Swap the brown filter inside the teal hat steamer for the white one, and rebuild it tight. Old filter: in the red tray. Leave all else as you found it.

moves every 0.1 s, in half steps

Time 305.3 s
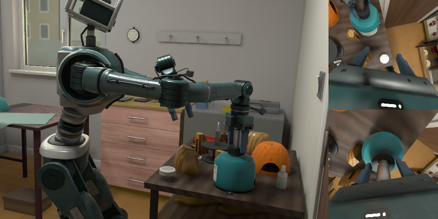C510 R569582539500600500532500405068e509528494 L520558547535588467431500428077e503543632

R499498501499602499500
R499500501500610500500
R500500500500610500500
R500500500499612499500
R500500500499612499500
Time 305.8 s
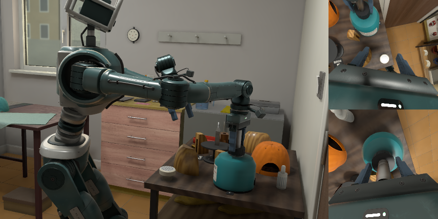C510 R569582539500600500435500424068e509529495 L520558547535588467431500428077e503543632

R500500500500610497500
R500500500500610497500
R500502500501612499500
R500502500500610500500
R500500500499610499500
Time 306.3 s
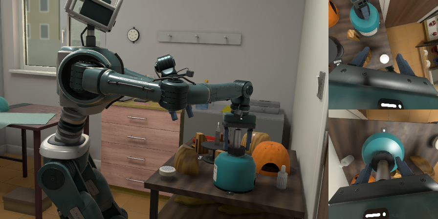C510 R569582539500600500400500506068e509530495 L520558547535588467431500428077e503543632

R500498500499612499500
R500500500500612497500
R500500500500612497500
R500500500499612499500
R500500500500610500500
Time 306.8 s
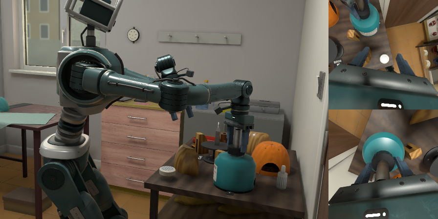C510 R569582539500600500465500594068e508531495 L520558547535588467431500428077e503543632

R500502500500612500500
R499502499499612499500
R500500500499612499500
R500498500500610497500
R500500500500610497500
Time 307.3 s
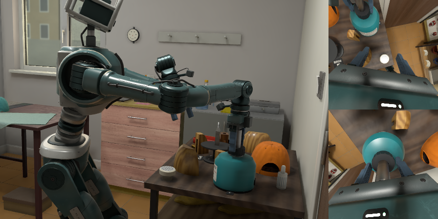C510 R569582539500600500563500578068e508532495 L520558547535588467431500428077e503543632

R500502500499610499500
R500502500500612500500
R500500500499612499500
R501500499499612499500
R500500500499610499500
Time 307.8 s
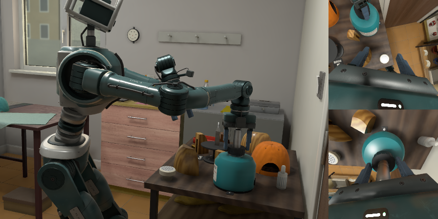C510 R569583539500600500599500485068e508534495 L520558547535588467431500428077e503543632

R500500500501612499500
R500500500501586499500
R499500499500542500500
hold
hold
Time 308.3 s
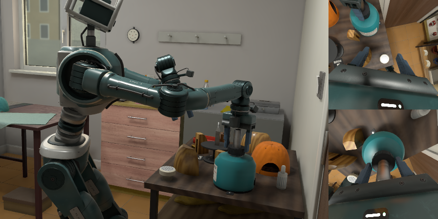C510 R569582539500600500580500440068e508535495 L520558547535588467431500428077e503543632

hold
R500500500500500500460
R500500500500500500460
R500500500500500500460
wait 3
R500500500500498500460
R499500501500498500490
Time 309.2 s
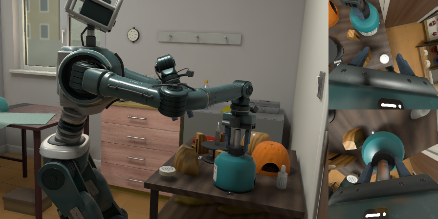C510 R569583539500600500580500440060e508535495 L520558547535588467431500428077e503543632

R499500501500476500490
R499500501500432500490
R499500501500398503500
R499498501500388503500
R499498501500386503500
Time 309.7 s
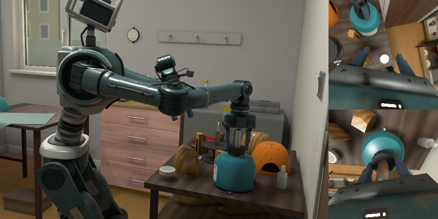C510 R569582539501600500599499510060e508534495 L520558547535588467431500428077e503543632

R499498501500386503500
R499498501500388503500
R499498501498388504500
R499498501498388504500
R499498501498388504500
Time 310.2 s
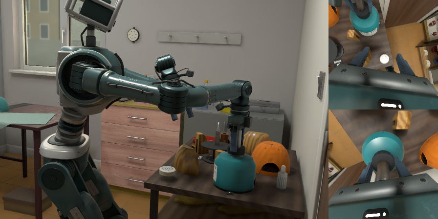C510 R569582539502600501542498591060e508532494 L520558547535588467431500428077e503543632

R497498500497388506500
R497498500496386504500
R497498500497388503500
R497496500496390504500
R497496500496390501500
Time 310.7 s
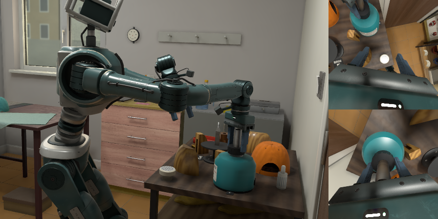C510 R569582539500600502443499582060e508531494 L521559547535588467431500428077e503543632

R497496500496388501500
R497496500496386501500
R499496499497388500500
R499496499497390500500
R499496499499388501500
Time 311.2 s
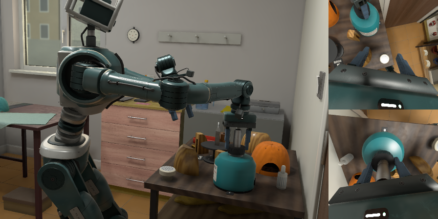C510 R569582539500600501400500493060e509529494 L520558547535588467431500428077e503543632

R499496499499388501500
R499496499499388501500
R499496499499390501500
R500494500499388501500
R500494500499388501500
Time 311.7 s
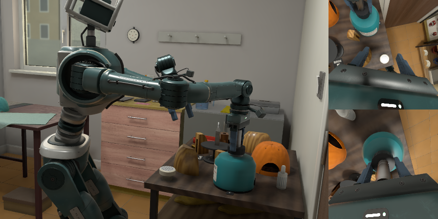C510 R569582539500600501456501410060e508529494 L520558547535588467431500428077e503543632

R500494500499388501500
R500494500499388501500
R500494500499390501500
R500494500499412501500
R500494500499456501500
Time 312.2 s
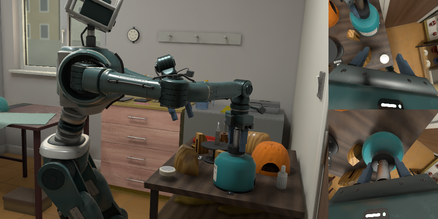C510 R569582539501600501540501408060e508528494 L520558547535588467431500428077e503543632

R500494500499488501500
hold
hold
R500500500500500500500
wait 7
R500500500500500500510
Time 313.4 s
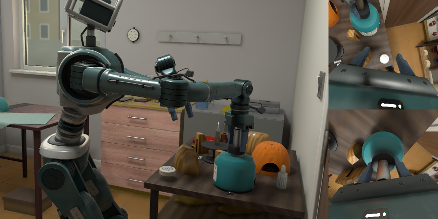C510 R569582539500600501545501410060e508528494 L520558547535588467431500428077e503543632

R500500500500500500508
hold
hold
R500500500499510501500
R500498500497550500500
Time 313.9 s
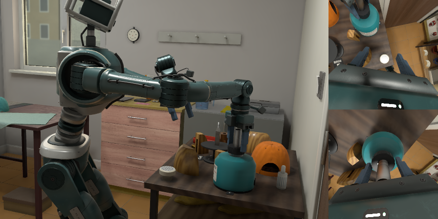C510 R569582539500600500538500407068e509528494 L520558547535588467431500428077e503543632

R500496500499590499500
R499496501500608500500
R500500500500612500500
R500502500499610499500
R500500500500610497500
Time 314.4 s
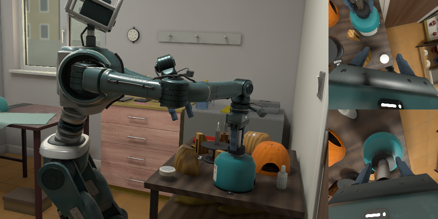C510 R569581539500600500442500418068e509528495 L520558547535588467431500428077e503543632

R500500500500612497500
R500500500499610499500
R500502500499612499500
R500502500500612497500
R500500500501612499500
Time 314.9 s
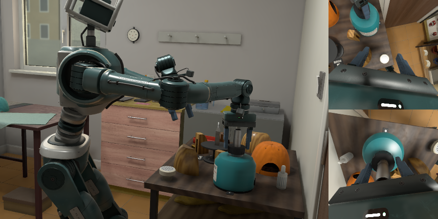C510 R569582539500600500400500508068e509529495 L520558547535588467431500428077e503543632

R500500500501610499500
R500500500499612499500
R500500500499612499500
R500500500499612499500
R500500500499610499500
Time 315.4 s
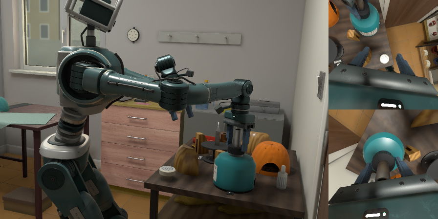C510 R569581539500600500457500590068e509530495 L520558547535588467431500428077e503543632

R499500501500610497500
R499502501500610497500
R500502500500612500500
R501500499500612500500
R500500500499612499500
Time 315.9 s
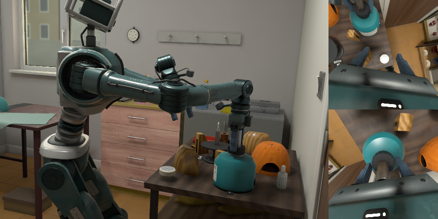C510 R569582539500600500547500588068e508532495 L520558547535588467431500428077e503543632

R500500500499610499500
R500500500500612497500
R500500500499612499500
R500500500499612499500
R500502500499612499500
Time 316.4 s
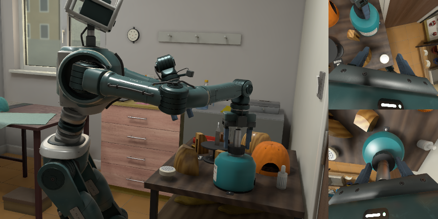C510 R569582539500600500600500495068e508533495 L520558547535588467431500428077e503543632

R500502500500610497500
R500500500501602499500
R500500500500560500500
hold
R500500500500502500500
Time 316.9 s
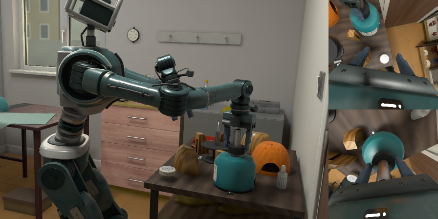C510 R569582539500600500580500441068e508534496 L520558547535588467431500428077e503543632

hold
R500500500500500500460
R500500500500500500460
R500500500500500500460
R499500501500500500490
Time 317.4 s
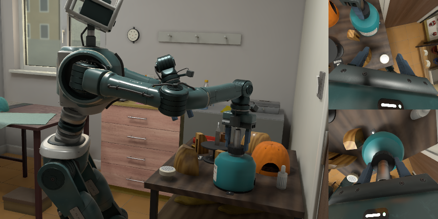C510 R569582539500600500580500440060e508534496 L520558547535588467431500428077e503543632

R499500501500490500490
R499498501501450501490
R499498501501410501500
R499498501501392501500
R500498500500390503500
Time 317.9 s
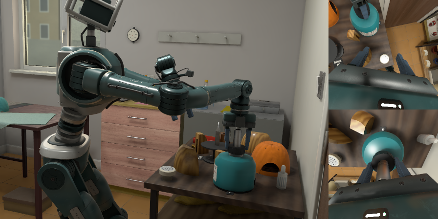C510 R569582539501600500600499502060e508533495 L520558547535588467431500428077e503543632

R500498500500392503500
R500498500500392503500
R499498501498390504500 L500500500
R499498501498390504500
R499498501498390504500
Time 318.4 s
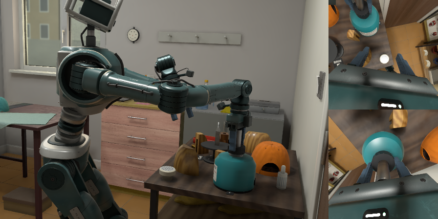C510 R569582539502600501552498586060e508532494 L520558547535588467431500428077e503543632

R500496500498392504500
R500496500496388504500
R500496500497390503500
R500496500497390503500
R500496500496390501500
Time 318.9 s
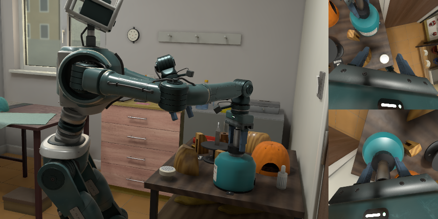C510 R569582539500600502454499589060e508531494 L520558547535588467431500428077e503543632

R500496500496390501500
R500496500496392501500
R500496500497390500500
R500496500497390500500
R499496501499390501500
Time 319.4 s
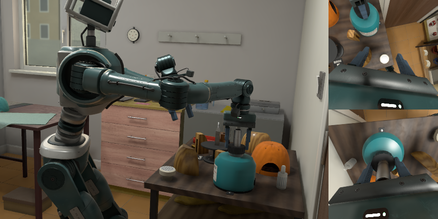C510 R569581539500600501400500508060e509529495 L520558547535588467431500428077e503543632

R499494501499390501500
R499494501499390501500
R499494501499390501500
R499494501500390503500
R499494501500390503500
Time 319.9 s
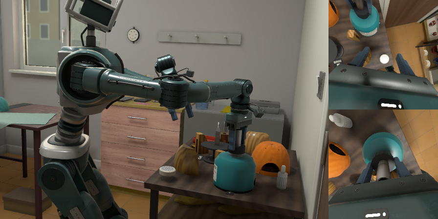C510 R569581539501600500441501419060e508528494 L520558547535588467431500428077e503543632

R499494501500390503500
R499494501498390504500
R499494501498390504500
R499494501497400503500
R500494500499440501500
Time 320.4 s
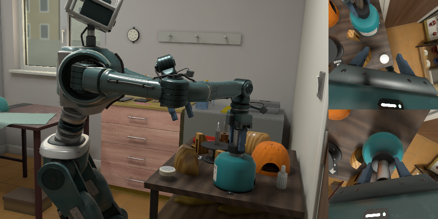C510 R569581539501600501526501403060e508528494 L520558547535588467431500428077e503543632

hold
hold
R500500500500500500500
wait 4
R500500500500500500510
R500500500500500500508
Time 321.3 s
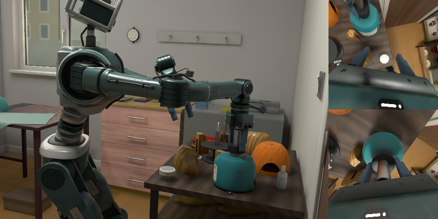C510 R569581539501600501535501406066e508528494 L520558547535588467431500428077e503543632

hold
hold
R499498499499522501500
R499496499497564500500
R499496501499596499500
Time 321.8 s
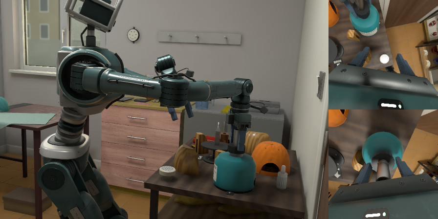C510 R569581539500600500504500400068e509527494 L520558547535588467431500428077e503543632

R499498501500608500500
R500500500500608500500
R500502500499610499500
R500502500499610499500
R500500500500610497500
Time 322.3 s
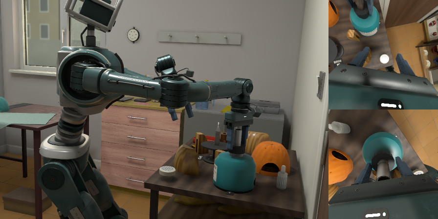C510 R569581539500600500424500435068e509528495 L520558547535588467431500428077e503543632

R500500500500610497500
R500500500500610497500
R500502500500610500500
R500500500500608500500
R500500500499610499500
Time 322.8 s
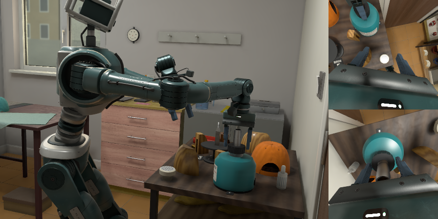C510 R569581539500600500409500541068e509529495 L520558547535588467431500428077e503543632

R500500500499610499500
R500500500500608497500
R500500500500608497500
R500500500499610499500
R500502500499610499500
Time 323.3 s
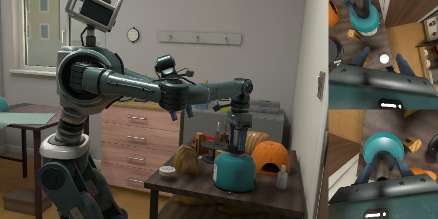C510 R569581539500600500486500599068e509530495 L520558547535588467431500428077e503543632

R500502500499610499500
R500500500500610497500
R500500500500610497500
R500500500500608500500
R500500500500610500500
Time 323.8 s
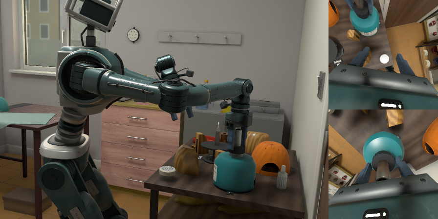C510 R569581539500600500570500571068e508532495 L520558547535588467431500428077e503543632

R500500500499610499500
R500500500499610499500
R500502500500608497500
R500502500500610497500
R500500500500610500500
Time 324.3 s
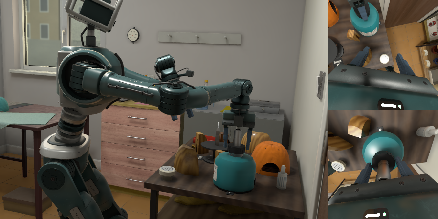C510 R569581539500600500594500467068e508533495 L520558547535588467431500428077e503543632

R500500500500588500500
R500500500500546500500
R500500500500512500500
hold
hold
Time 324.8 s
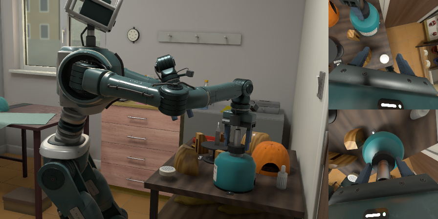C510 R569581539500600500580500440068e508534496 L520558547535588467431500428077e503543632

R500500500500500500460
R500500500500500500460
R500500500500500500460
R499500501500500500490
R499500501500478500490
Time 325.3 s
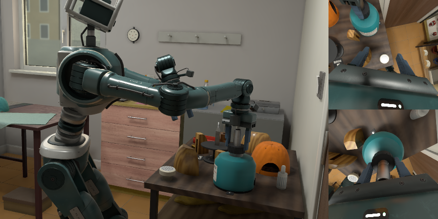C510 R569581539500600500581500441060e508534496 L520558547535588467431500428077e503543632

R499500501500436500490
R500498500501404501500
R500498500500392503500
R500498500500388503500
R500498500500390503500
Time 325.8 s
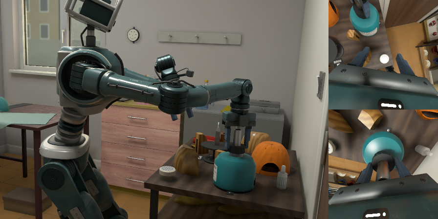C510 R569581539501600500596499527060e508533495 L520558547535588467431500428077e503543632

R500498500500392503500
R500498500498390504500
R500498500498390504500
R500498500498388504500
R500498500498390504500
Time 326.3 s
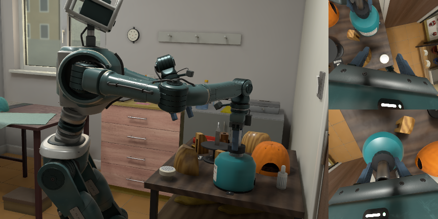C510 R569581539501600501528498596060e508531494 L520558547535588467431500428077e503543632

R500498500497390503500
R500496500497390503500
R500496500497390503500
R499498501497390503500
R499500501500392500500
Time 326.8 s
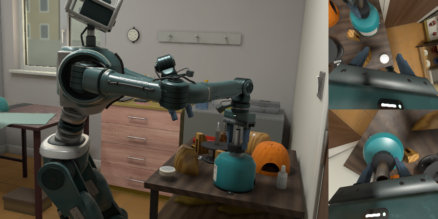C510 R569580539500600500441500581060e509530495 L520558547535588467431500428077e503543632

R500500500501390501500
R500498500501390501500
R500498500501390501500
R500498500501392501500
R500500500500390503500
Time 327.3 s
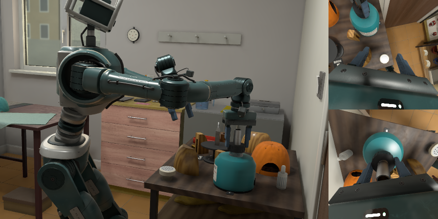C510 R569580539500600500402500481060e509528495 L520558547535588467431500428077e503543632

R500500500499390501500
R500500500500392500500
R500498500501390501500
R500498500500390503500
R500498500500392503500
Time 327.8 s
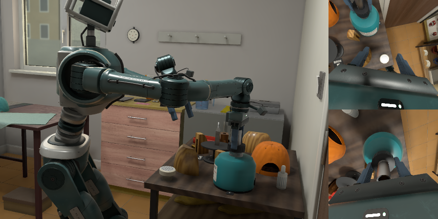C510 R569580539500600500464500407060e509527495 L520558547535588467431500428077e503543632

R500498500501390501500
R500498500501390501500
R500500500500412500500
R500500500500452500500
hold
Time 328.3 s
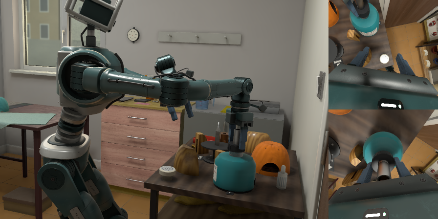C510 R569580539500600500535500406060e509527494 L520558547535588467431500428077e503543632

hold
hold
R500500500500500500510
R500500500500500500508
hold
hold
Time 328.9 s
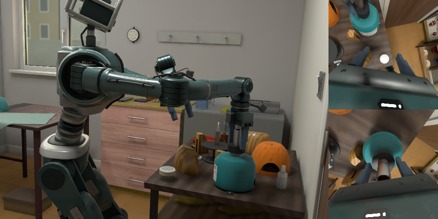C510 R569580539500600500535500406068e509527494 L520558547535588467431500428077e503543632

R500496500500506500500
R500486500500516500500
R500478500500524500500
R500474500500526500500
R500474500500526500500
